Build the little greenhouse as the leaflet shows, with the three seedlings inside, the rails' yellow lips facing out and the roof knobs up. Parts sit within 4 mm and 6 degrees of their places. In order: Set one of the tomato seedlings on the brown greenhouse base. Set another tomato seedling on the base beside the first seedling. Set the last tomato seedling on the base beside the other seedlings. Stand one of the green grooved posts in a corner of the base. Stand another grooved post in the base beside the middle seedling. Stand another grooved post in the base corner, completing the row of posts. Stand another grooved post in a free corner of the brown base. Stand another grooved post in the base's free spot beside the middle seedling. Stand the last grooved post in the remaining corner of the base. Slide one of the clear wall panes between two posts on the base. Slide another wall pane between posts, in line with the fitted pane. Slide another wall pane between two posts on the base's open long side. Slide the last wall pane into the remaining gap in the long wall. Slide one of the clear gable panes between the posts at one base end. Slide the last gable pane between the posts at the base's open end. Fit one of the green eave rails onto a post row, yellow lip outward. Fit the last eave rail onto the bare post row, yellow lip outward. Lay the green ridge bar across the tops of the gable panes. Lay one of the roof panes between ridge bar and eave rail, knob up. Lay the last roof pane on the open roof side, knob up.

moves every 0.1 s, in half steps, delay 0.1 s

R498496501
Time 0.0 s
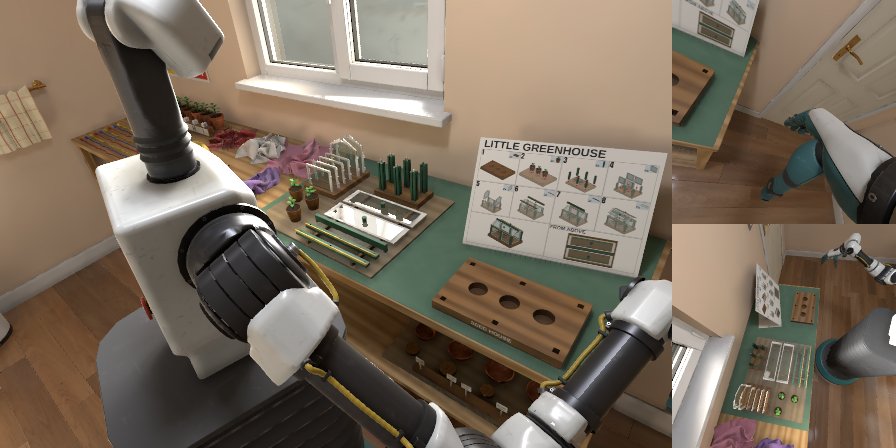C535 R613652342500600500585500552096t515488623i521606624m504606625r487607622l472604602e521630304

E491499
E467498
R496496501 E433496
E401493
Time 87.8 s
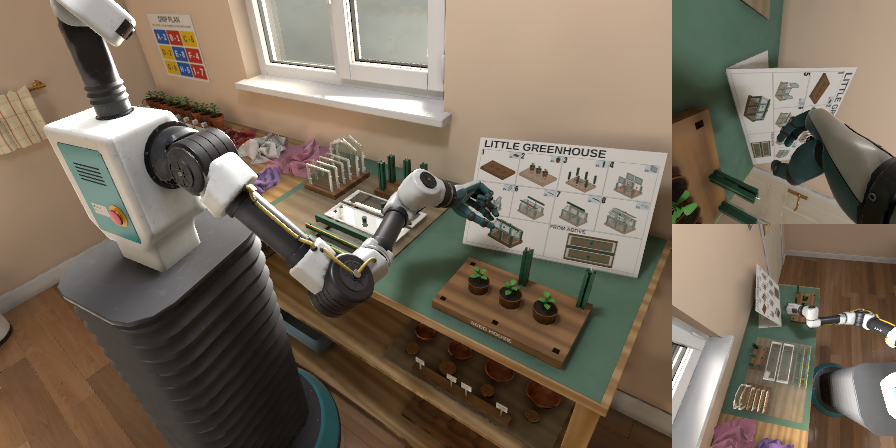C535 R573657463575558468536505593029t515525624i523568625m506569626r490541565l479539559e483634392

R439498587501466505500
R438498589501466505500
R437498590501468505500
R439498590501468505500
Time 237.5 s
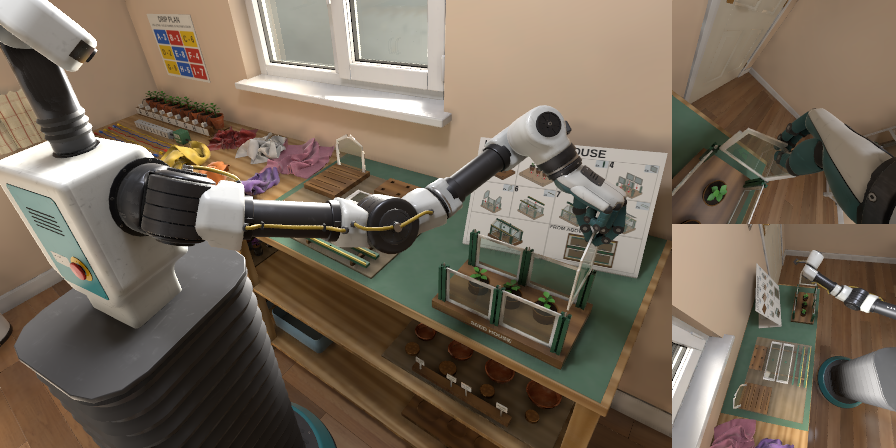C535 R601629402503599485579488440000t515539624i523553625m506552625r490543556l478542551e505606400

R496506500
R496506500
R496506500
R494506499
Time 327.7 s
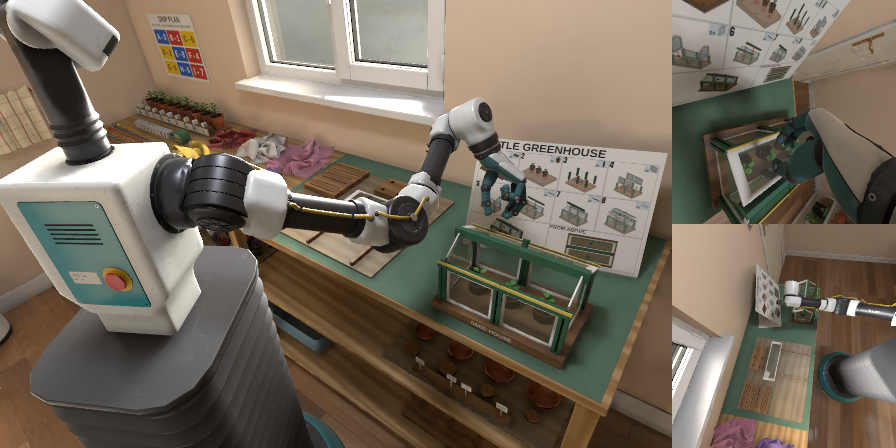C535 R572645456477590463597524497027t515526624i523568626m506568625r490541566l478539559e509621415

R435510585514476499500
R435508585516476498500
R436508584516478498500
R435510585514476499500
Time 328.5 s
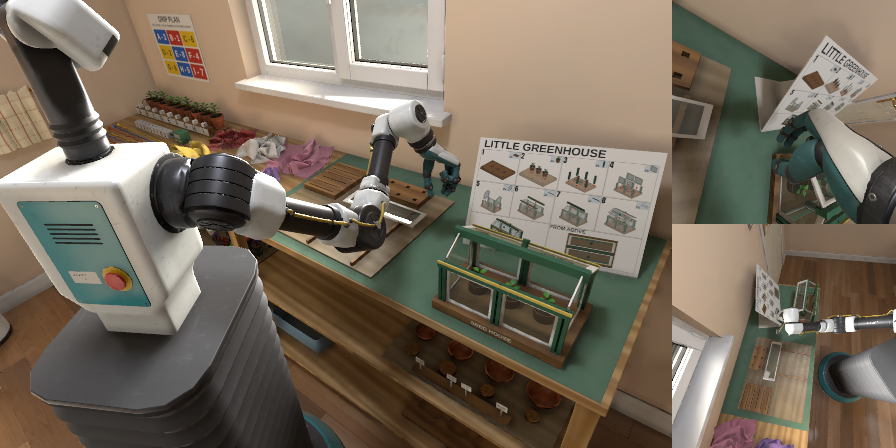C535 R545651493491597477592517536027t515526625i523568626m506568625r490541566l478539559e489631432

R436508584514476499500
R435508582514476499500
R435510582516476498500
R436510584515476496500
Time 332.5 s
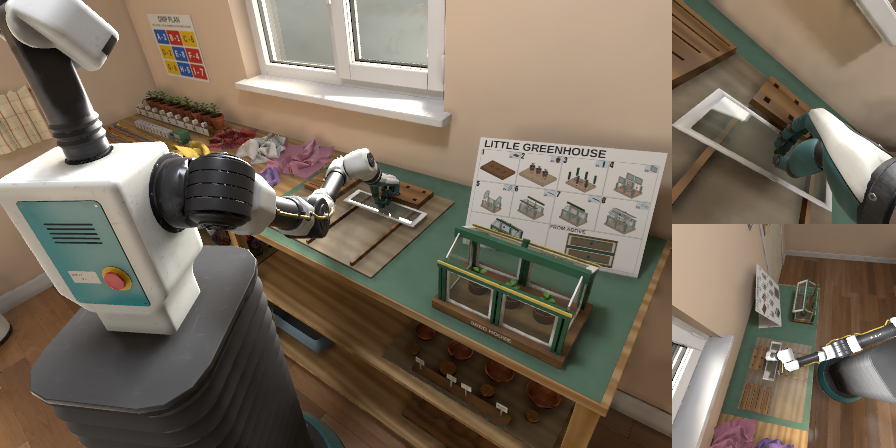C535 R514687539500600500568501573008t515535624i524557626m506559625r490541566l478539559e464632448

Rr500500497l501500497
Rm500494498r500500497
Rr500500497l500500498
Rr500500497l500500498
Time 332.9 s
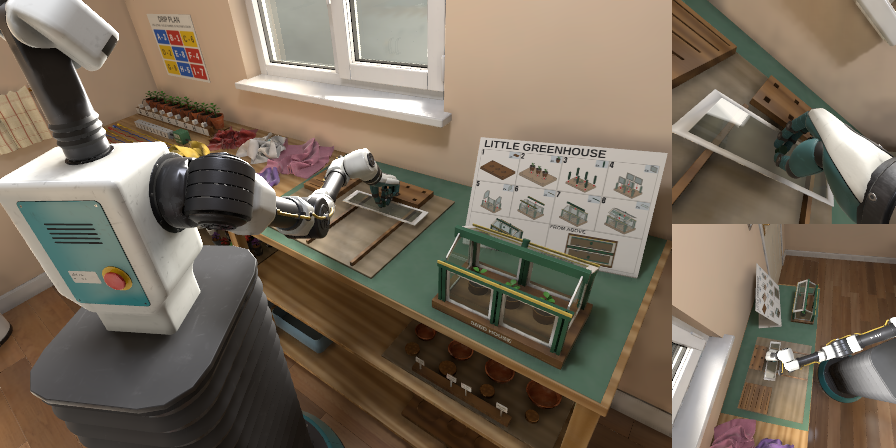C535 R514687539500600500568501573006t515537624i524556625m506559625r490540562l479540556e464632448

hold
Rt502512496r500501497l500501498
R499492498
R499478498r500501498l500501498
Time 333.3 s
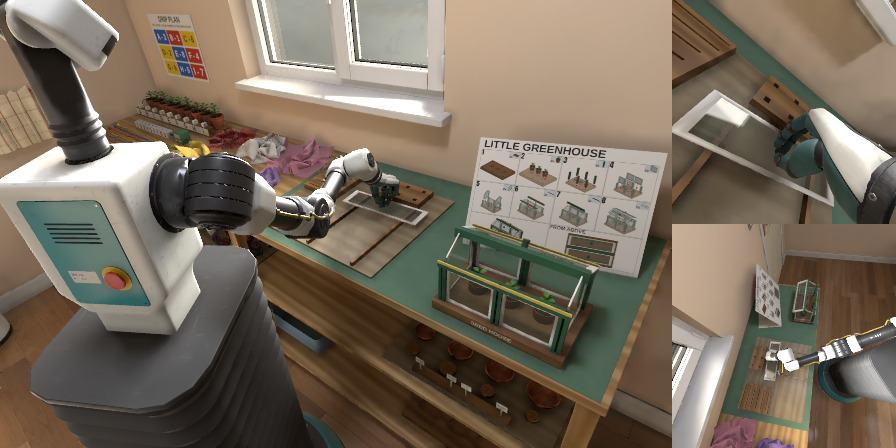C535 R514687539500600500568501573006t515537624i524556625m507559625r490541558l479540553e464632448

R499458496502500499500
R497438487506498495500r499501498l500501498
R493420475509494493500
R490410462514490489500
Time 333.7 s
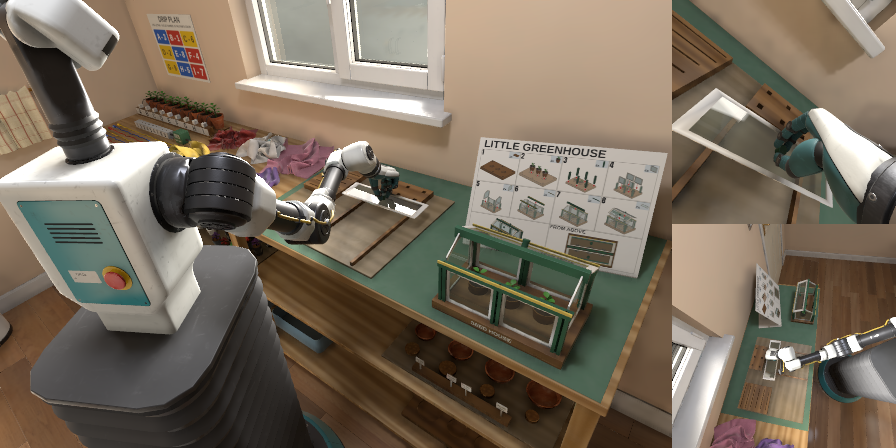C535 R514675536503600504567495574006t515537624i524556625m507559625r490542556l478542551e464637443

R491402456518486488500
R491400451520486487500
R493400452519486485500
R491402453517486486500
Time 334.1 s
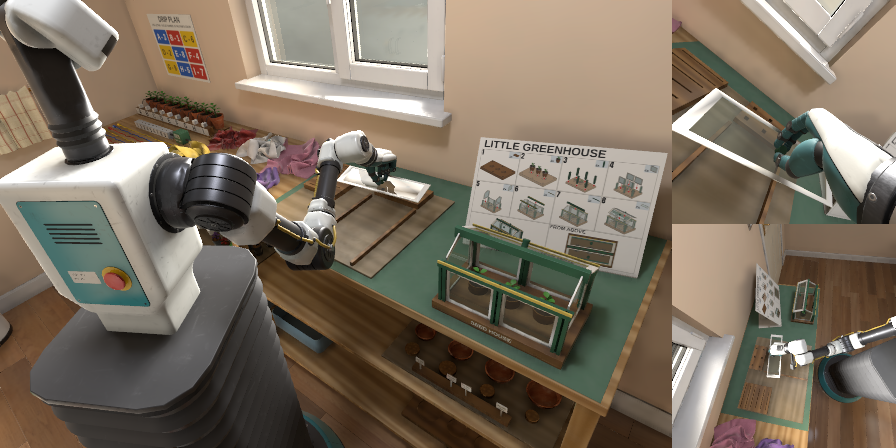C535 R513655527512598519558478579006t515537624i524556625m507559625r490542556l478542551e466645431

R491400453520486487500
R491406456518486488500
R492410458517486486500
R494424464514490489500i498494498m499493497r500501500
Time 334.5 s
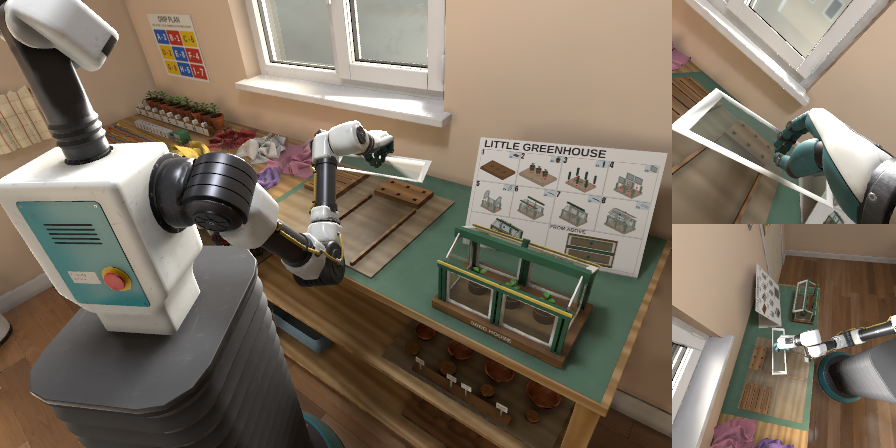C535 R512635519519592533547462580006t515537624i524556625m507559625r490542556l478542551e472648422

R493442472511492491500
R494468487
R496486495
hold
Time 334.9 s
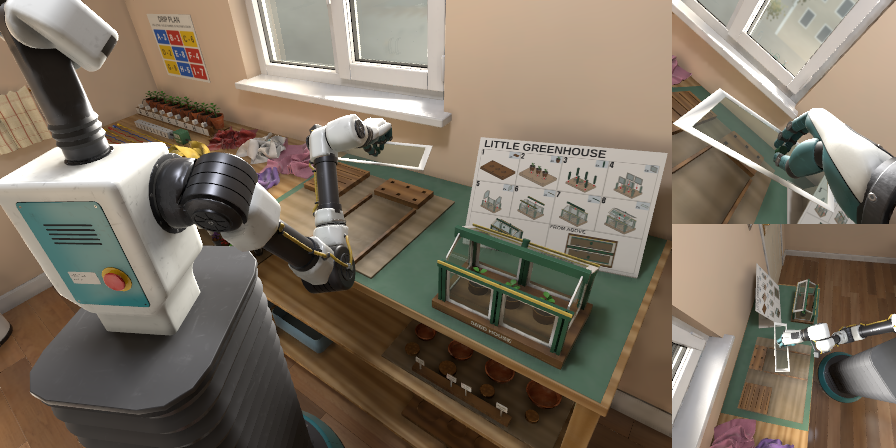C535 R512628515521590538542456579006t516537624i524556625m506558625r490543556l478542551e475647419

hold
hold
B497497496
B493492489
R501496494 B488486482
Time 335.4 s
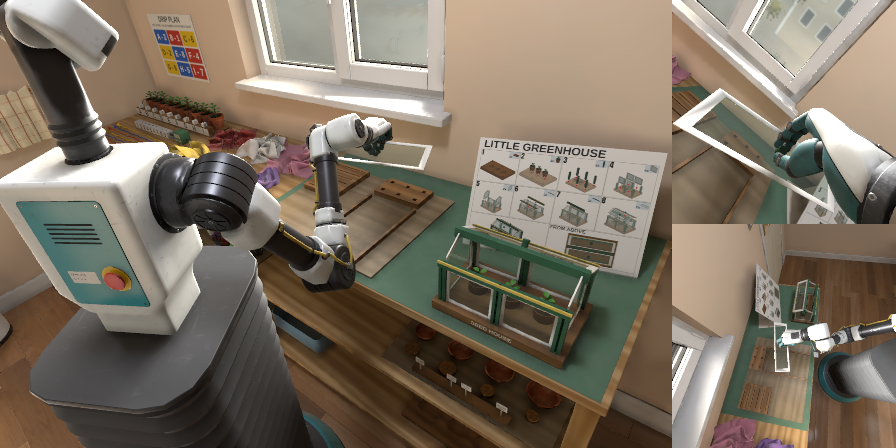C535 R512628515521590538543456579006t516537624i524556625m506558625r490543556l478542551e476647419

B483480476
B479475470
B475472465
B472469460
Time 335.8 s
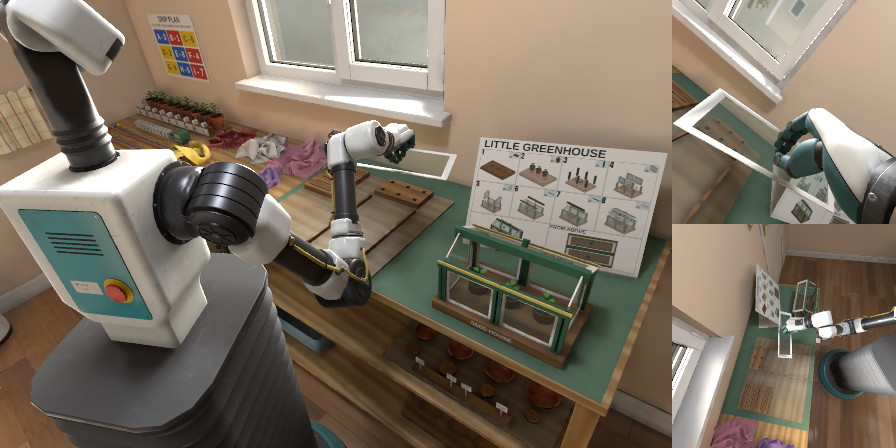C535 R530628494524590536549456575006t516537624i524556625m506558625r490543556l478542551e488647398

B471468458
B470466457
B471467458
B472468460
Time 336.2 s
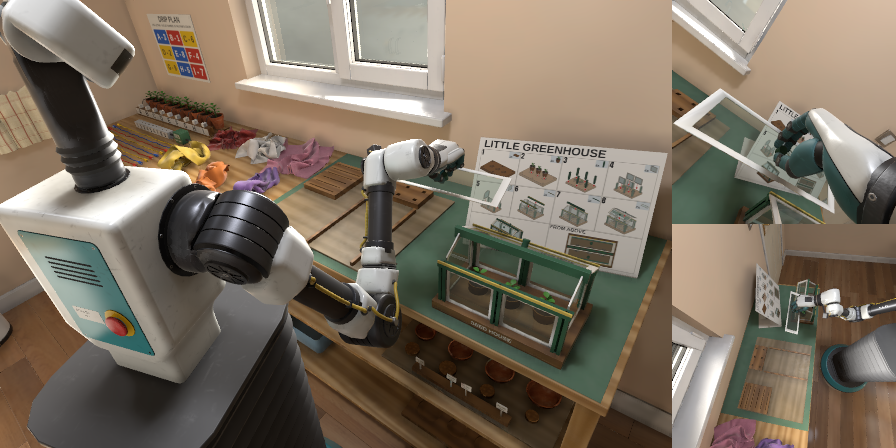C535 R550628465528590533557456569006t516537624i524556625m506558625r490543556l478542551e496647379

B474471463
B477475467
B481479473
B486483479
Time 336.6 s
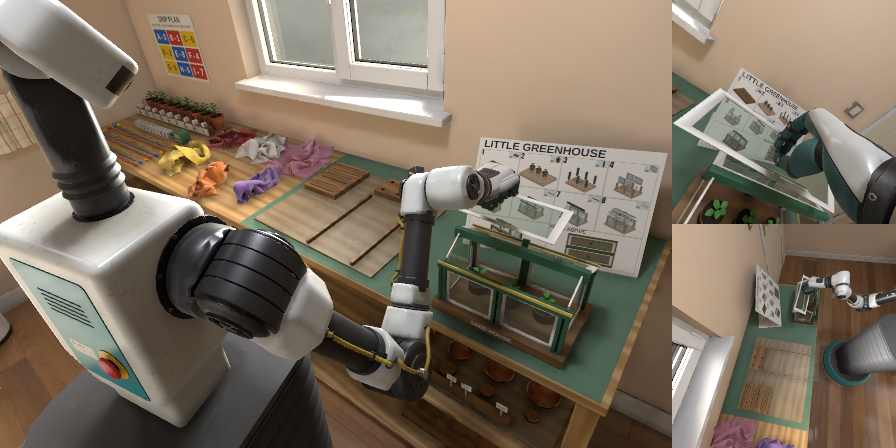C535 R569628431532590530565456562006t516537624i524556625m506558625r490543556l478542551e505647350

B491489486
R500498504500500500500 B496495494
hold
hold
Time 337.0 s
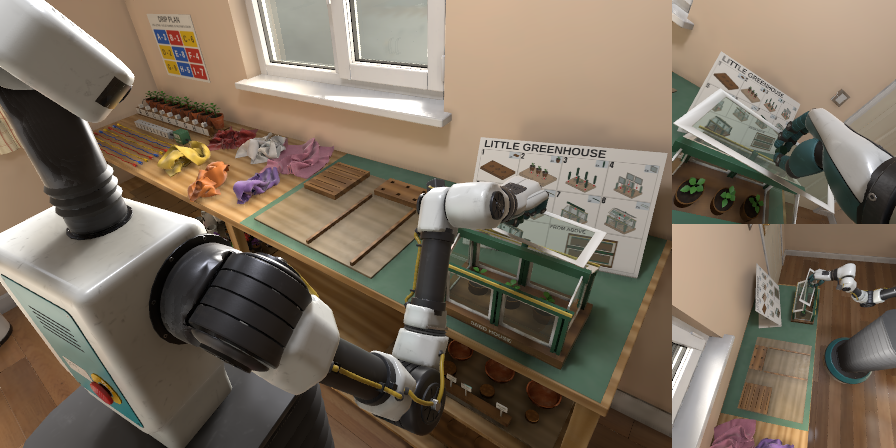C535 R574627420533590529567456559006t516537624i524556625m506558625r490543556l478542551e506647344

hold
hold
hold
hold
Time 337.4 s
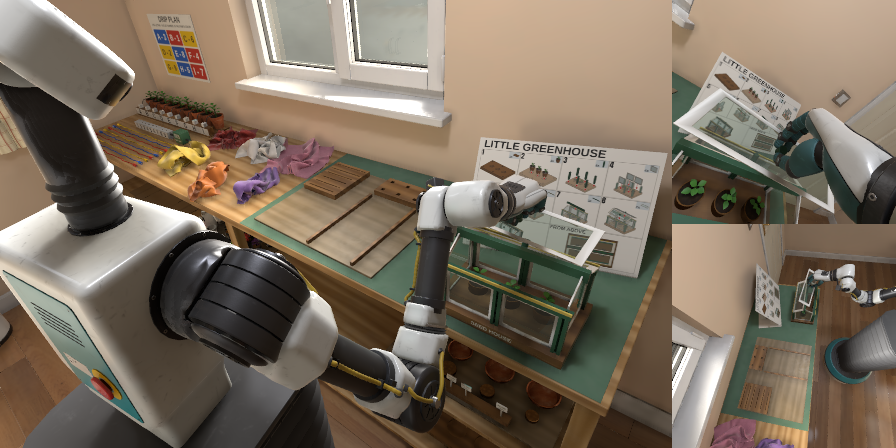C535 R574628422533590529567456560006t516537624i524556625m506558625r490543556l478542551e506647344

hold
hold
R491510492505496496500
R485526482510492492500
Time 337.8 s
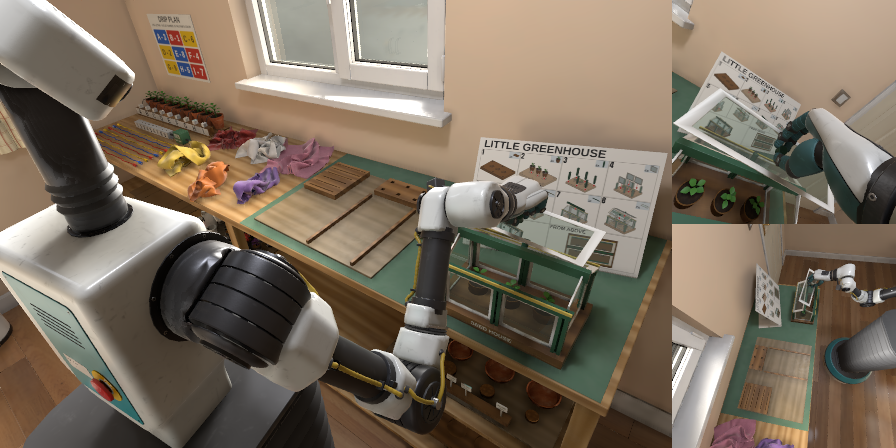C535 R574628421533590529567456559006t516537624i524556625m506558625r490543556l478542551e506648342

R479538473513490487500
R475546471515488483500
R474556470516486484500
R476558474515488486500
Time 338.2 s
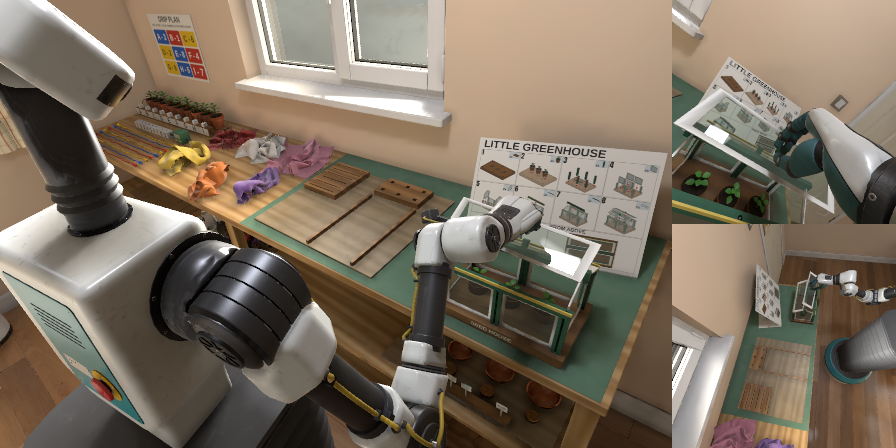C535 R570637416539583540557444560006t516537624i524556625m506558625r490543556l478542551e501652320

R483554482511492490500
R491544492505494496500
R496526500t500512496
hold
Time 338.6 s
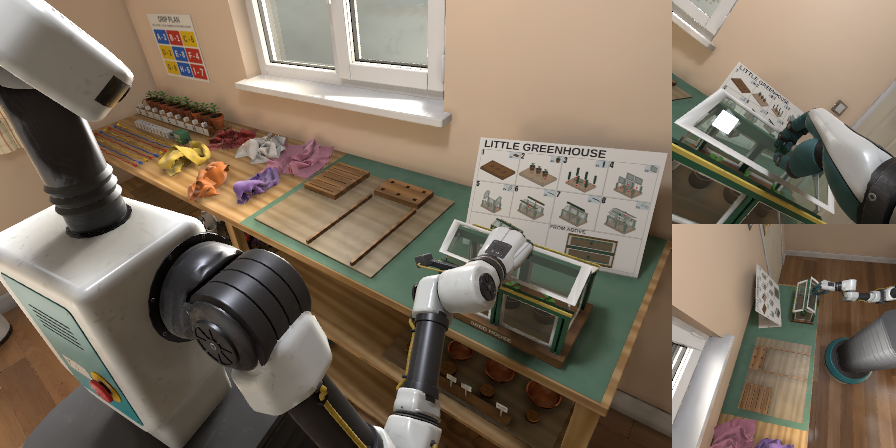C535 R567648413541578548551437559006t516537624i524556625m506558625r490543556l478542551e496652311

hold
hold
hold
hold
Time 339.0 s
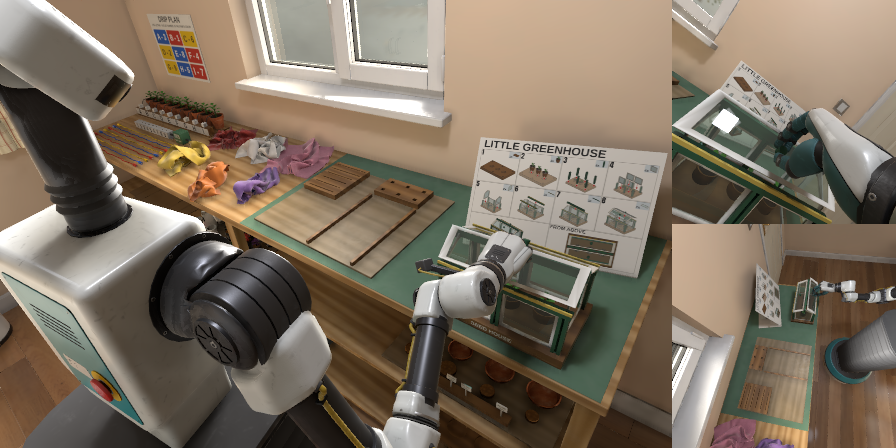C535 R567649413541578548551437559006t515536624i524556625m506558625r490543556l478542551e496652311

R499496502
hold
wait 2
R497498501500502500500
R499502502502504501500
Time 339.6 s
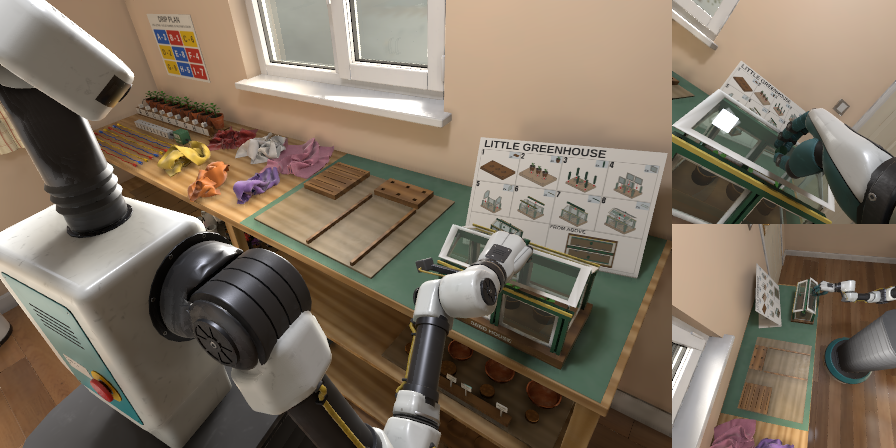C535 R567649413541578548551437559006t515537624i524556625m506558625r490543556l478542551e496653312

R499504502
R499502502
R497502501
R497504501
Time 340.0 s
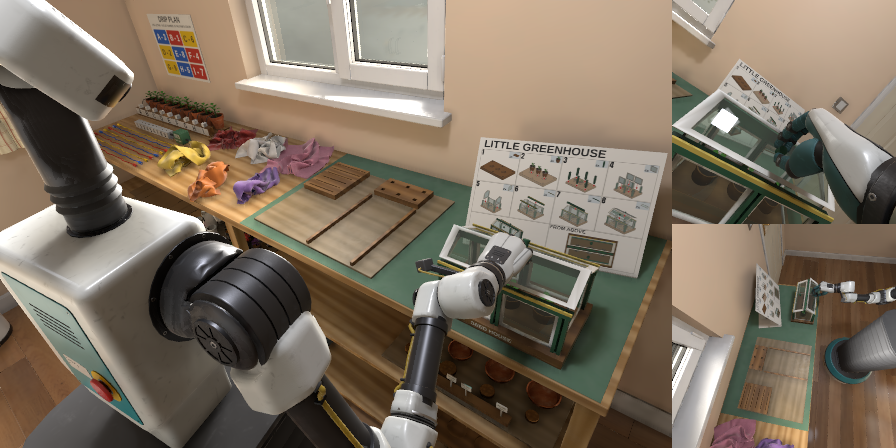C535 R568650414541578548552437558006t515537624i524556625m506558625r490543556l478542551e495653312

R497508501
R497508501499500502500
R500506500495500504500
R501504503490500508500
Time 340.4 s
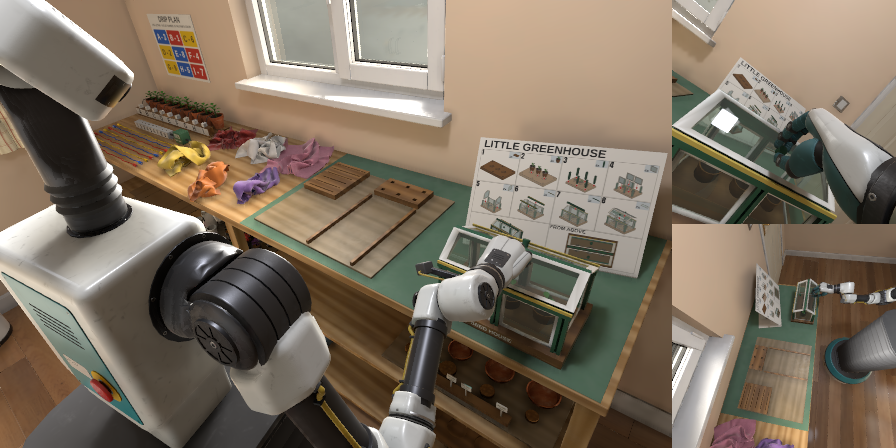C535 R567652414540579547553438558006t515536624i524556625m506558625r490543556l478542551e495653313

R501502503488500512500
R499502502489500510500
R499502502491500507500
R499502502
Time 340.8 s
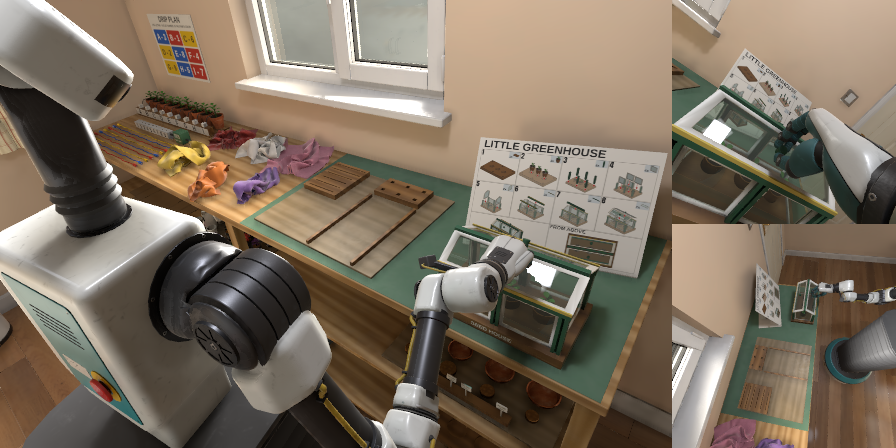C535 R568653414535584541557446563006t515537624i524556625m506558625r490543556l478542551e497653315

hold
R497496501501500498500
hold
R499496502
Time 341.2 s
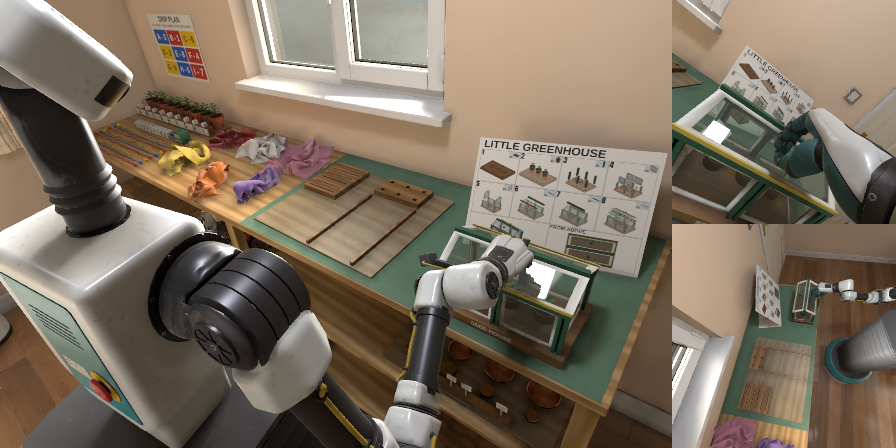C535 R568653413534585540557447563006t515537624i524556625m506558625r490543556l478542551e497653315

hold
R497498501501500498500
hold
R497498501503500499500t500507498i499496499m500496498
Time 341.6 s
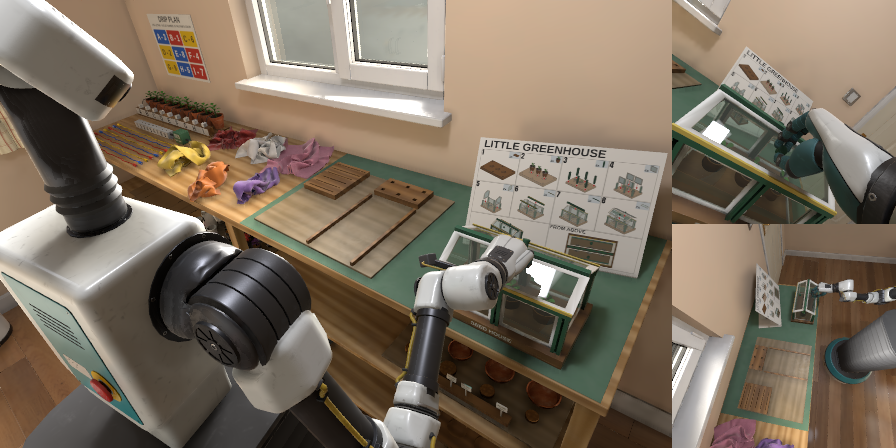C535 R568653414535584541556446563006t515537624i524556625m506558625r490543556l478542551e497653315

Rt500501500i500499500m500499500
Rt500498500i500502500m500502500
Rt500496500i500504500m500504500
Rt500492500i500509500m500508500r500499501l500499501
